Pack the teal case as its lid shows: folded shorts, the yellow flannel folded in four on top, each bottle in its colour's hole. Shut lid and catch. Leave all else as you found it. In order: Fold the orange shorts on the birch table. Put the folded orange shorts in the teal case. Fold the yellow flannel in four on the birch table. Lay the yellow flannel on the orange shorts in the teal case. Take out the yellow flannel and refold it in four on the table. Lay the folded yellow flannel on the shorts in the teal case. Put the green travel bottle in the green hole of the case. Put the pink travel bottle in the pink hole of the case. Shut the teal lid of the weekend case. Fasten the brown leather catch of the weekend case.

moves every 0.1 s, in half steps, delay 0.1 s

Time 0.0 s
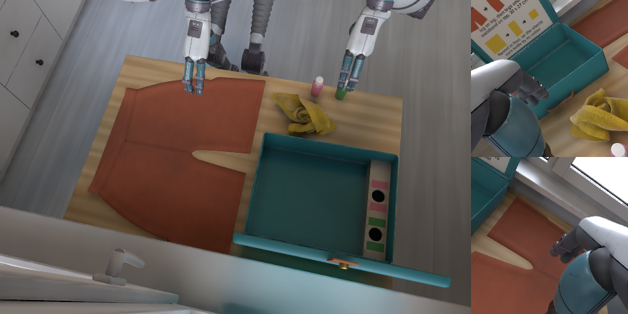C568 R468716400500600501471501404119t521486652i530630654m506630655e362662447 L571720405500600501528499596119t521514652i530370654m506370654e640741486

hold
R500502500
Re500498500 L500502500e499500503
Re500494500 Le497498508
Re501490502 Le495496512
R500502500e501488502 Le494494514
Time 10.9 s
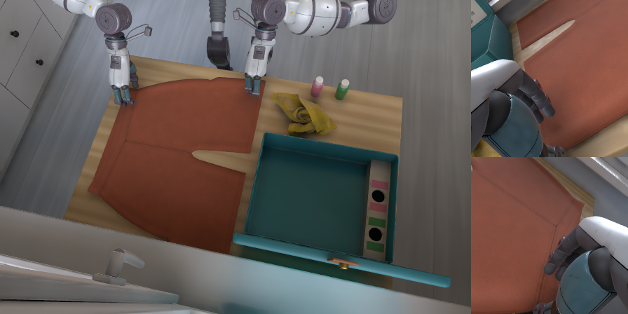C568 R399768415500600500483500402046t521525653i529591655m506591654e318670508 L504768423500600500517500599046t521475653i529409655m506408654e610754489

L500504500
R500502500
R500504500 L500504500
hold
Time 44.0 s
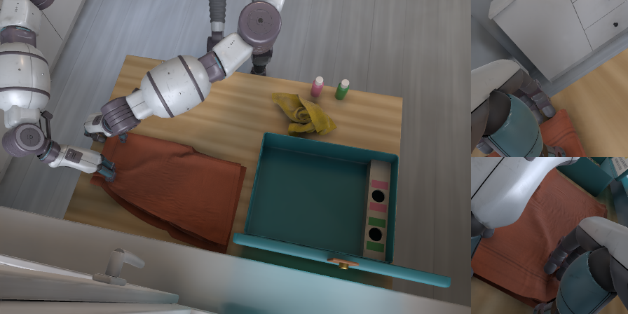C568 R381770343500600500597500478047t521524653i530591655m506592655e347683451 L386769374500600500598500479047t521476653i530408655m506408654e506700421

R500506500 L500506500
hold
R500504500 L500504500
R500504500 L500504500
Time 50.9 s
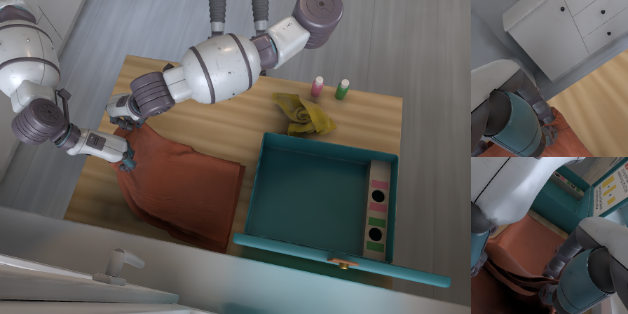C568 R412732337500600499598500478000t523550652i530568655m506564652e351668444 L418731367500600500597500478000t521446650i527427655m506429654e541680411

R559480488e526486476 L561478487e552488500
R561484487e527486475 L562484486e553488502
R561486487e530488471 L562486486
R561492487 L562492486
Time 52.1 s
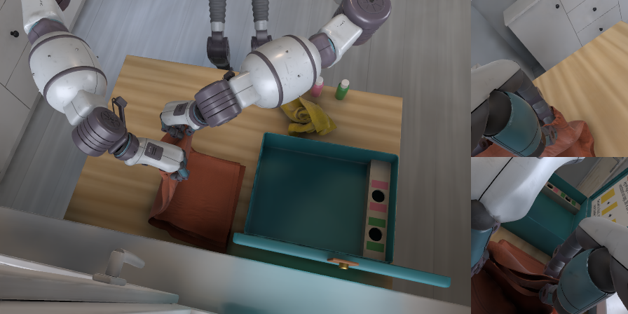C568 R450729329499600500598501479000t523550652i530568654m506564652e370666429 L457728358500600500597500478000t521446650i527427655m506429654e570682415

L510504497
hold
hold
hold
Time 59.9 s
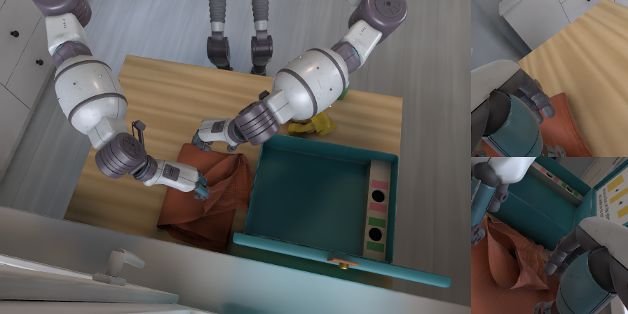C568 R454745322500600500597500478044t521526653i530590655m506591654e380674423 L476745355500600499598500478044t521474653i530410654m506410654e583691420

R479498499 Le495500498
hold
R502500499
hold
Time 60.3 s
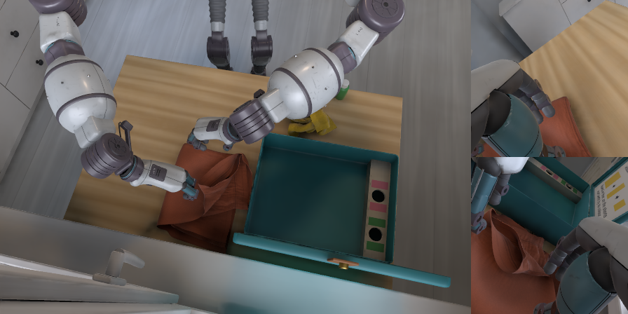C568 R448744321500600500597500478046t521525653i530591655m506591654e378674424 L474744355500600499598500478046t521475653i530409654m506409654e582691420

hold
L496500502501494502500
R497500499 L495498503501486502500
L496498505500476500500
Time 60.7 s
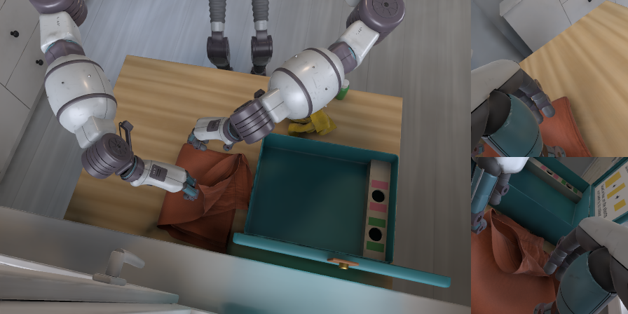C568 R448745321500600500597500478046t521525653i530591655m506591654e378674424 L474745355500600500598500480046t521475653i530409654m506409654e582691420

R496500497 L496496505498468501500
R496500497 L494496505499464503500e532490510
R496500497 L491496505501464502500
R496502497 L491498505500464500500
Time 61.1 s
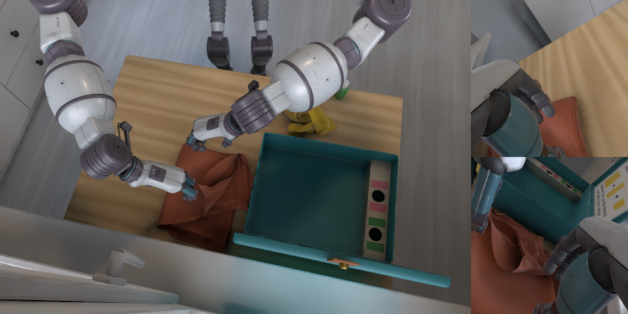C568 R448745321500600500597500478046t521525653i530591655m506591654e378674424 L473744356500600500600500500046t521475653i530409654m506409654e587690422

R495502496 L491498505500464500500
R495502496 L491498505499464503500
R496500497 L491496505499464503500
R495502498 L493500504498464501500e513484503
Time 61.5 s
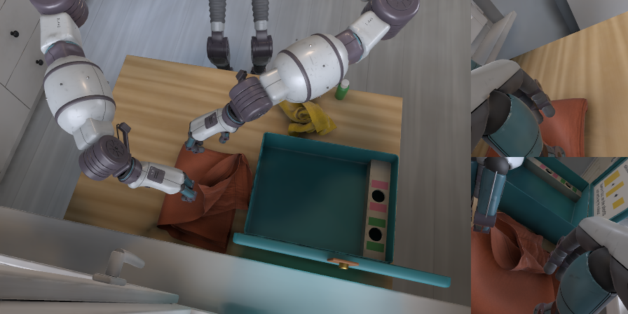C568 R447745320500600500597500478046t521525653i530591655m506591654e379674424 L471744357500600500597500526046t521475653i530409654m506409654e591688423

R494502496 L491500505500464500500e509482500
R495502496 L489500505500464500500e504488500
R495504496 L489500505501464502500e502494499
R495502496498498501500 L490496503499464503500
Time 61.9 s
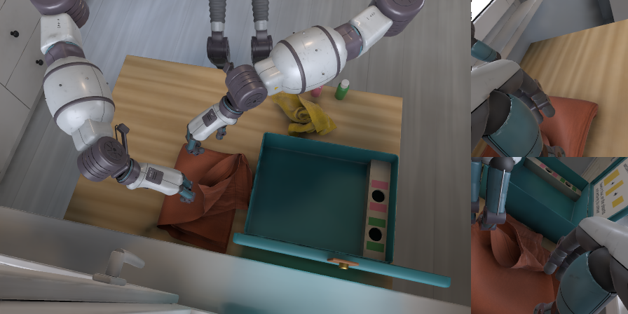C568 R446745320500600500597500478046t521525653i530591655m506591654e379675424 L469744358500600500587500550046t521475653i530409654m506409654e593685423

R494504496 L490500503500464500500
R495500496 L488500504500466500500
R495502496 L488502504500466500500
R495504496 L491500505500464500500
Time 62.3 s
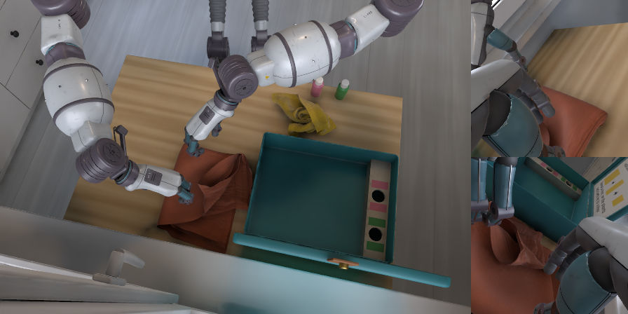C568 R445746319500600500598500478046t521525653i530591655m506591654e380675424 L467743358499600500571501570046t521475653i530409654m506409654e592685423

R495502496 L490500503500464500500e480502492
R495502496 L490500503500464500500e478500491
R495502494 L488502504499464498500
R495504494 L488502504499464498500
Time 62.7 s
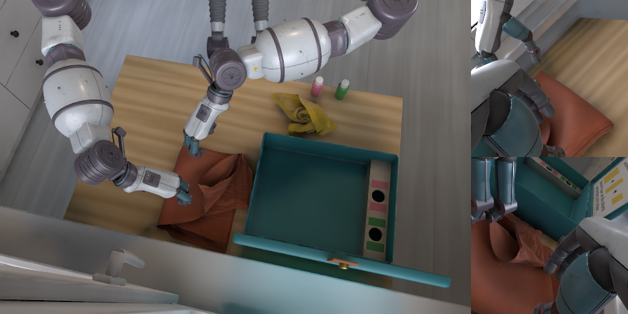C568 R444746318500600500598500478046t521525653i530591655m506591654e380676423 L465743359499600500551501586046t521475653i530409654m506409654e589686422

R495502494 L488504504499464498500
R493504495 L487504502500464500500
R492504493 L487504505500464500500e462506488
R492504493 L486504503500464500500e460504487
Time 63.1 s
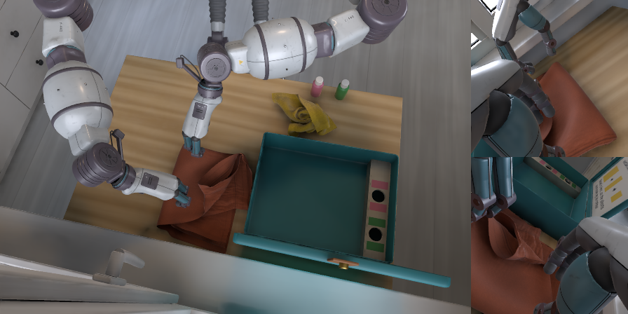C568 R443747317500600500598500478046t521525653i530591655m506591654e381676423 L463744360499600500528501596046t521475653i530409654m506409654e582689420

R494504492 L486504503499464498500e460502487
R492506493 L487508502499464498500
R495506494 L487508502499464498500
R495506494 L487508502500466500500
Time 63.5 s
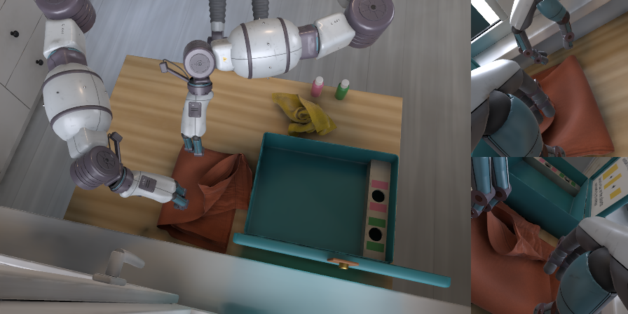C568 R441748315500600500598500478046t521525653i530591655m506591654e383677422 L460745360499600499502501600046t521475653i530409654m506409654e574690417

R494506492 L487508502502466499500
R492508493 L487508500501464497500
R495508494 L485508501499464498500e446508492
R492510493 L486510503499464498500e447508493
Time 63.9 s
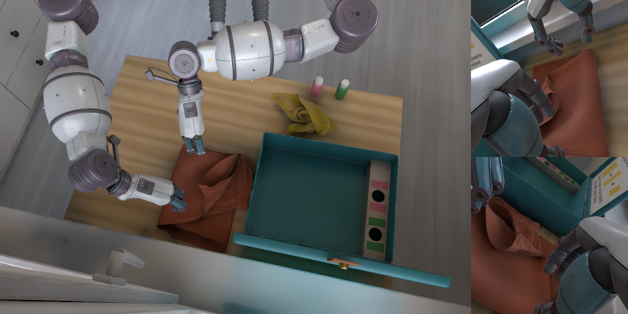C568 R440749314500600500598500479046t521525653i530591655m506591654e385678421 L458746360499600500477500597046t521475653i530409654m506409654e565693416

R495508494 L487510502500464500500e448510495
R495508494 L487510502500464500500
R495508494 L487510500500464500500
R496510493 L487512500501464497500e448498495
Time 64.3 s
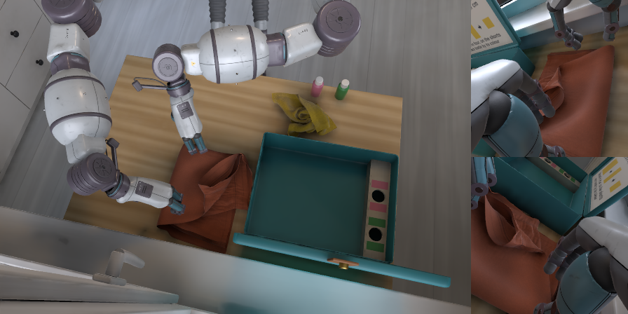C568 R439751312500600500598500478046t521525653i530591655m506591654e386679421 L455748361499600499453500588046t521475653i530409654m506409654e555696415

R496510493 L487512500501464497500e449480492
R495512494 L487512500499464498500e451472492
R495512494 L485516501500464500500e449472492
R495518496 L485522501500464500500e448480495
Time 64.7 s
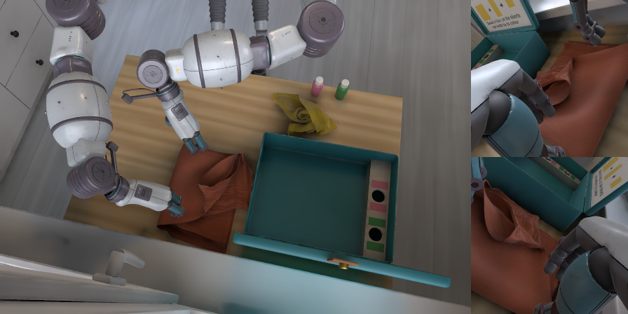C568 R438753311500600500598500479046t521525653i530591655m506591654e389680420 L452750361500600499432501573046t521475653i530409654m506409654e544694414

R497520495 L486524498500464500500e449482497
R497526495 L487530497500464500500e448486500
R497532495 L490536498500466500500e452492502
R498542496 L493544499500472500500e458510506
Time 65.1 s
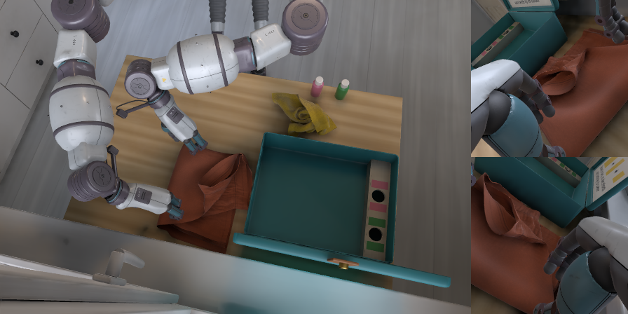C568 R437756310500600500598500478046t521525653i530591655m506591654e391683419 L450755361500600499417501556046t521475653i530409654m506409654e534690413

R499550498 L497554499500478500500e469526509
R500552500 L497554499500488500500
R502544499 L499544498
R499526498 L500524500
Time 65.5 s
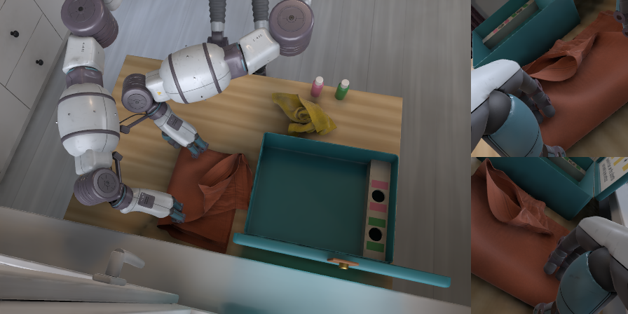C568 R437765310500600500598500479046t521525653i530591655m506591654e396687418 L449765361500600500408500539046t521475653i530409654m506409654e527694415

L501512502500500500500m500499501
R500500500
L500502500m500498501
L500500500i500499500
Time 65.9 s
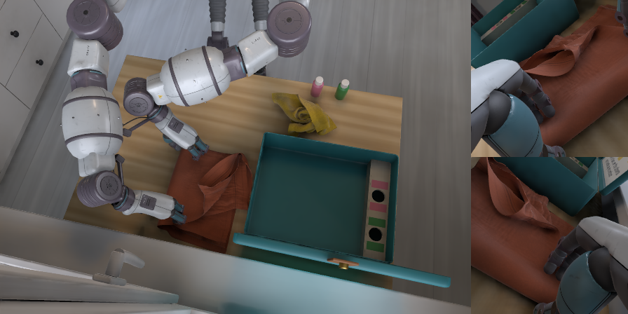C568 R437769310500600500598500478046t521525653i530591655m506591654e397689418 L449769361501600499408501539045t521475653i530409654m506409654e526696415

hold
R500502500m499500500 L500502500
R500504500
hold
R500504500
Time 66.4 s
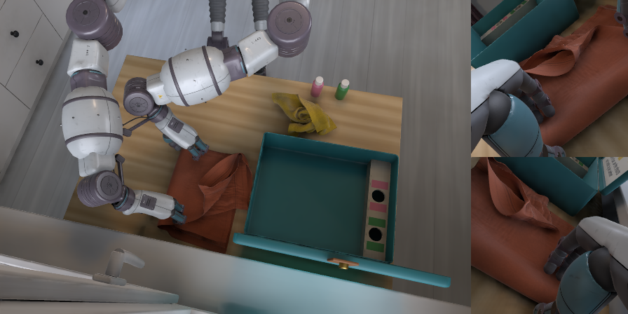C568 R437770310500600499598500478046t521525653i530591655m505591654e397689418 L449769361501600499408501539046t521475653i530409654m506409655e526696415

Ri499501500 L500504500
R500504500
Rm500500501
R499504498m501500501 Li501500501
Ri500501500
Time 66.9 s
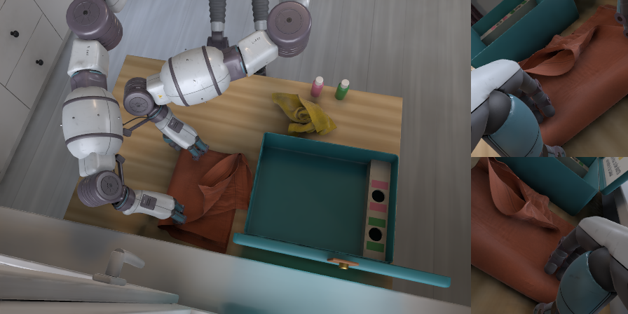C568 R437770310500600499598500479046t521525653i529591654m505591654e397690418 L448769361501600499408501539046t521475653i530409654m506409655e526696415

hold
Ri501500500
Li500499500
R502504499
Rm500501499
hold
R500504500
Li499499499
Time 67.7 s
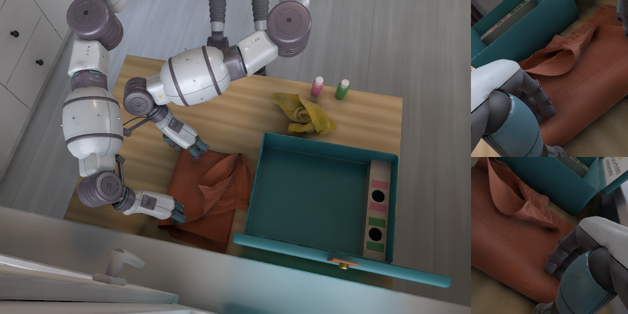C568 R437770310500600499598500478046t521525653i530591654m506592654e397690418 L448769361501600499408501539046t521475653i530409655m506408655e526696415

hold
hold
Ri500501501m499500501
hold
Li500500501
hold
Ri500501500
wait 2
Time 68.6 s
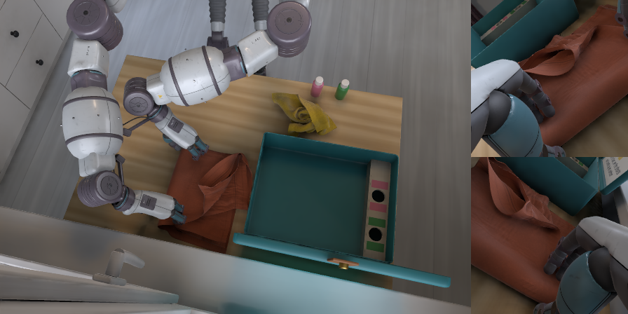C568 R437770310500600499598500478046t521525653i530591655m506591655e397690418 L448769361501600499408501539046t521475653i530409655m506408655e526696415

hold
Rm501501500
hold
Li501500500
hold
Ri500502499
Rt500502500i500498500m500498500 L502504499t500498500i500502500m500502500
R502506499t500503500i500497500m500499500 L504504498t500497500i500503500m500501500
R504506498t500500501i500501500 L504504498t500500501i500501500
R505504497t500502500i500498500m500497500 L503504496t500498500i500503500m500503500
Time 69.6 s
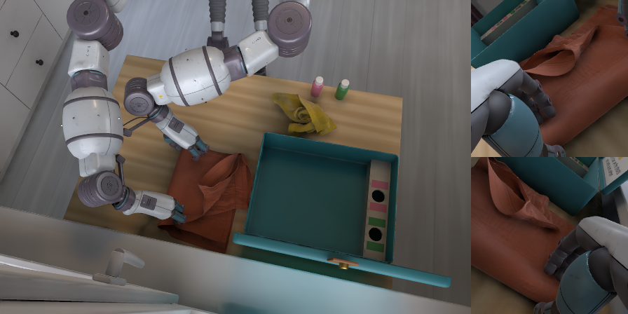C568 R437770310500600499598500478043t521527653i530590655m506590654e397690418 L449769361501600499408501539043t521473653i530411655m506410654e527696415

R505504497t500504500i500495500m500495500 L504504495t500496500i500505500m500505500
R505506497t500506499i500496500 L505504497t500494500
R504506498t500505500i500496500m500495500 L505504497t501489498i500506498m500502499
R504506498t500504500i500496500m500496500 L504506498t502477494i499514496m500506498
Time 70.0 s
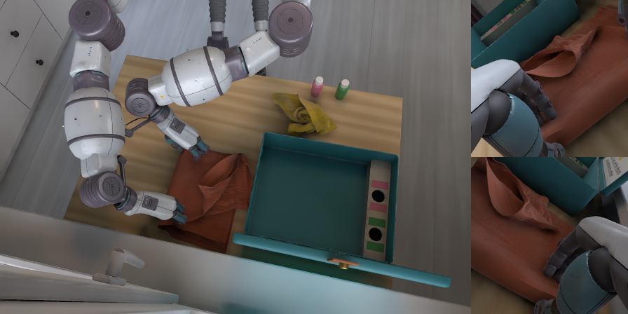C568 R438770309500600499598500479035t522530653i530585654m506586654e399690418 L450769360501600499408501539035t522470653i530415655m506415654e527696415

R504504498t500503500i500496500m500496500 L504506498t503466488i499522493m500511496
R504506498t500504500i500496500m500496500 L504504498t502472490m500510497
Rt500504500i500496500m500495500 L505502497i500515496m500508498
R502506499t499504500i500496500 L505504497t501483494m500506499
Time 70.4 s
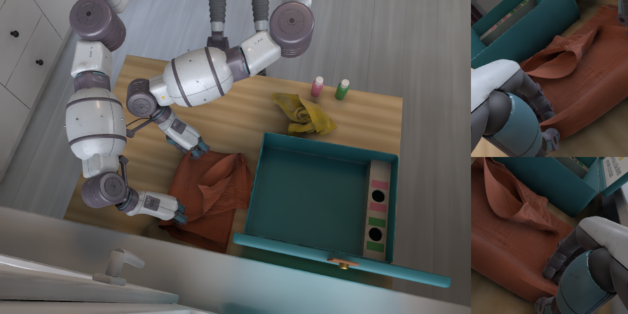C568 R439770309500600499598500479028t522533653i530581654m506581654e399690418 L451769360501600499408501539007t523451649i529425652m506422651e528696415

R502506499t499505500i500496500m500495500 L505506497t502481493i500516495m500507499
R504506498t499506500i500495500 L504506495t502479492i500517494m500507498
R503506496t500506500i500495500m500495500 L506506495t502478491i500518494m501508498
R503506496t500507499i500495500 L507506496
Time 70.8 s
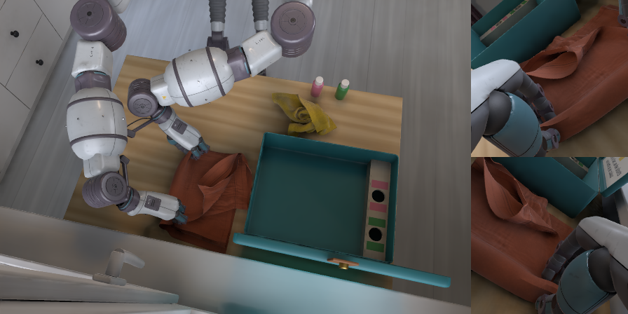C568 R440770309500600499598500478021t522536654i530578655m506577655e400690418 L451769360500600499408501539005t524451649i530426653m506425652e529696415

R504506498t500512497i500494498m500497499 L507506496t501477491i499519494m501508498
R504508498t502525492i500485495m500492497 L507506496i499519493
R503508496t503536486i500478491m500488495 L507506496t501476490m500508497
R504506495t503532486 L507508496t501474489i499520492m500508497
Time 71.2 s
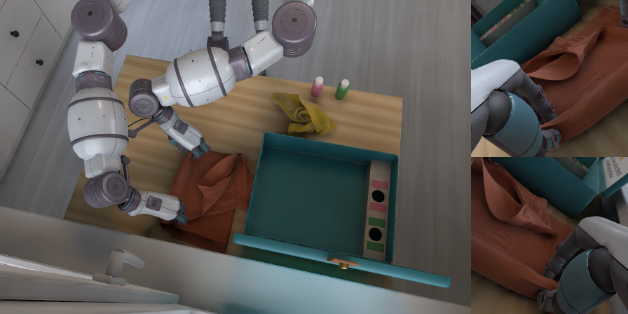C568 R440770309500600499598500478008t523545652i530572654m506573654e400690417 L452769360500600499408501539005t524452650i530427653m506427653e530696415

R505508497i499481492 L506508495
L503506496m500508497
Ri498481492
R499506498t504528488m501490496 L502506499m500508497
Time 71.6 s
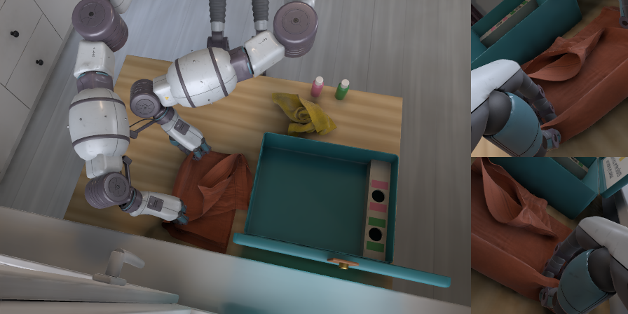C568 R441770309500600500598500478004t522547651i531572653m506572653e401690417 L453769359500600499408501539004t524452650i530427654m506428653e530696415

Ri499480492 Li499521492
Rt504529488
Lm501508497
Ri498480492 Lt502473489
Rm500489495
R501504497 L502504499i500521491m500509496
R501494497t504530487i499479491 L504496498t502472488i500522491e503488496
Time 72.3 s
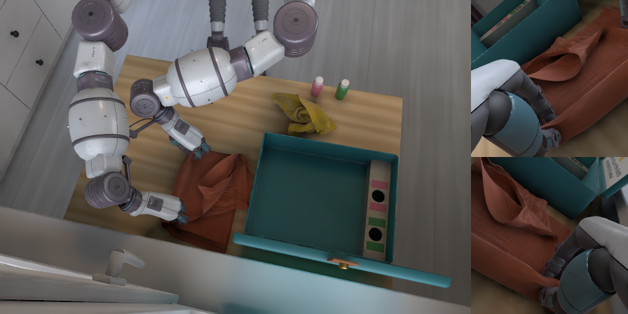C568 R441770309500600499598500478004t522547652i530571654m506572654e401690417 L453769359500600499408501539004t524452651i529427654m506428653e531696415

R503482496 L504484495e503472492
R505466497502500499500 L506470495e505454488
R509452500 L507458496503500501500e509440486
R509444500 L512450496m501509496e511440487
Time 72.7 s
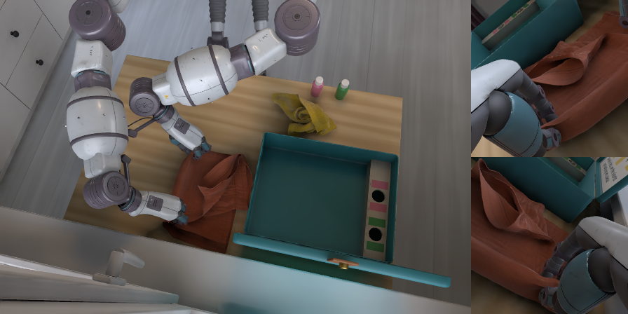C568 R442765308500600500598500478004t522547652i532571654m505571654e400688417 L454765358500600499408501539003t524452651i530427654m506428653e531691413

R509446500 L514448497e512448489
R513450498 L514450497e513448491
R514450497 L513452495e512444492
R516448496 L514450497e514446493
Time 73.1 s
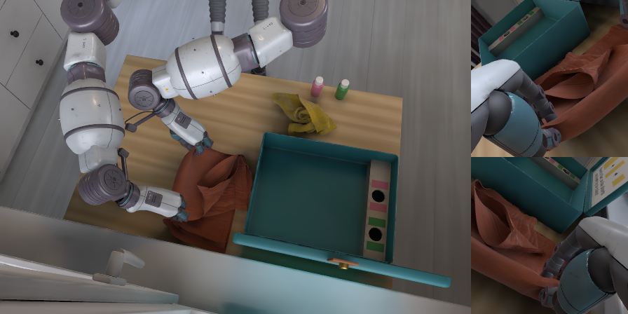C568 R445754308500600500598500478004t522547652i532571654m505571654e397683417 L456755358500600500408500539003t524451651i530427654m506428653e534679411

R517450498 L517450498e515444494
R519450497 L519450497e513442495
R521450496 L521448496e519450497
R521454496 L521452498e521462498
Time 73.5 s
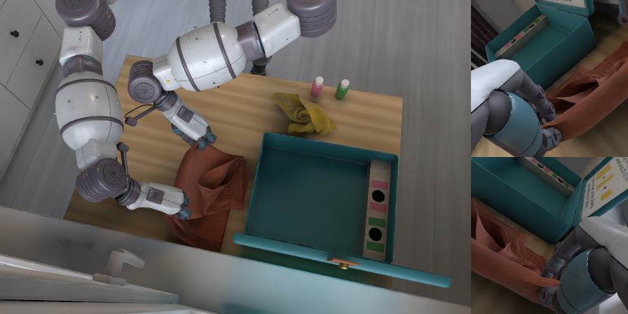C568 R448745307500600500598500478004t522547652i532571654m505571654e397677416 L459746357500600500408500539003t524451651i530427654m506428653e537668410

R521456496 L521454496e518454500
R519464497 L516462496i499523491e512454501
R513476498 L513474498e505460502
L505490502502498499500
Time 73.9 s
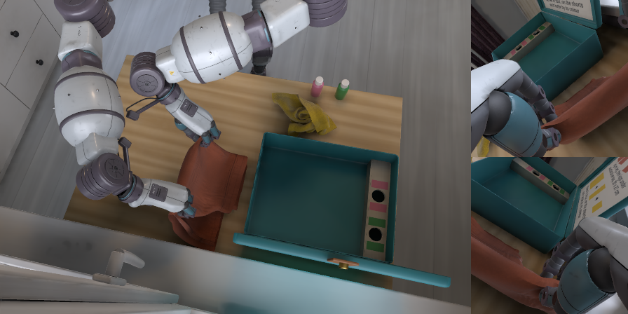C568 R452737307500600500598500478004t522547652i532571654m505571654e398673415 L463736356500600500408500539003t524451651i531427654m506429653e541658410

R502494499 Lt501472488
R498502501 Lm500510496
hold
hold
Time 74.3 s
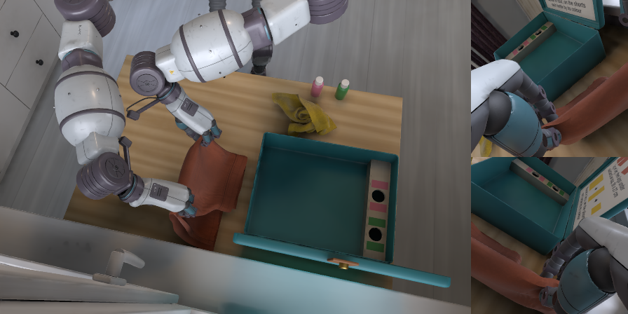C568 R452735306500600500598500478004t522547652i532571654m505571654e399672415 L464735356500600501408500538003t525452651i531427655m506429654e541656410

Lt501471487i498523490
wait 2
R500498500
hold
R503494501 L500494500
R504484503500502500500 L501482502500502500500
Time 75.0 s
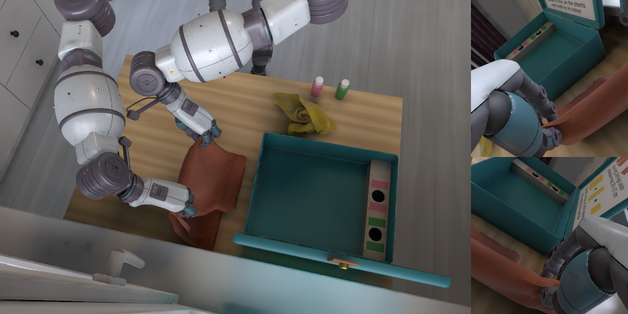C568 R452735306500600500598500478004t522547652i532571654m505571654e399672415 L464735356500600501408500538003t525452651i533428655m506429654e541656410

R504468503 L504468503
R505448504500502500500 L507450505498504501500e515458503
R510436506500504500500 L511438508e513432507
R512432505 L514430506500504500500e516428510
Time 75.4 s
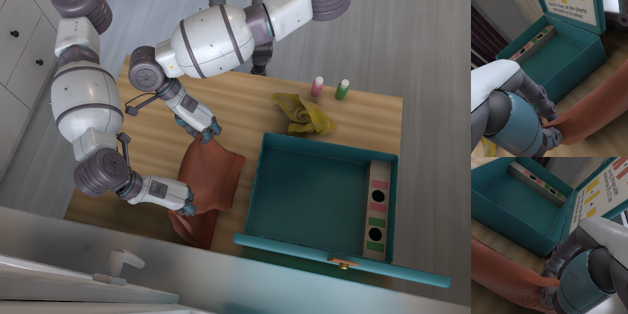C568 R453730307500600501597500477004t522547652i532571654m505571654e397669416 L465730357500600500408500540003t525452651i533428655m506429654e543652410

R512432505500504500500e497480499 L518432504500504500500e521446510
R513434504500504500500e493462504 L521434502500504500500e525442510
R516440505500504500500e491456505 L525438501500504500500e522430516
R516438505500504500500 L527436500500504500500e525432519
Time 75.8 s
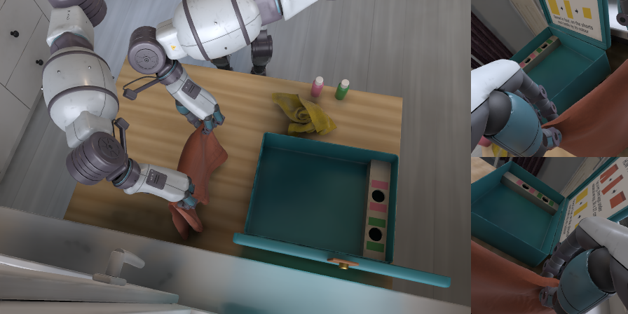C568 R456716308500600500597500474004t522547652i532571654m505571654e395663416 L468716358500600499409500542003t525452651i533427655m506429654e547639412

R519436506500506500500 L530436501500506500500
R522438507500512500500 L534442501502512499500
R523446506500516500500 L539446498502516499500
R522450504500518500500 L546448492500518500500
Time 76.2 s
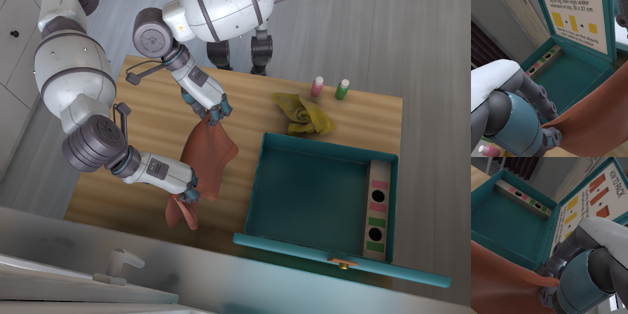C568 R459703309500600500595500469004t522547652i532571654m505571654e394655417 L474704358500600499412500547003t525452651i533428655m506429654e553628416

R522452504499518498500 L547450491500518500500e560468521
R522454504499518498500 L550456492500518500500e558470522
R522458504500516500500 L553458493500516500500e561474523
R524462503500516500500 L557462489500516500500e564480523
